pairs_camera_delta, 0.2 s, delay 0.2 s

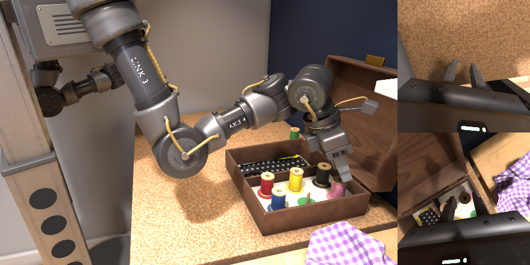R 316 82 587, 47 81 35, -10 44 -89, 39. L -174 -62 1039, 30 87 39, -15 44 -88, 31. Camera 461, -6 -90 -44

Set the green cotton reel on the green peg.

R: position x=-1 y=-3 z=+0 rotation rx=+0.1 ry=-0.1 rz=+0.0 | L: position x=+0 y=+0 z=+0 rotation rx=+0.0 ry=-0.1 rz=+0.0
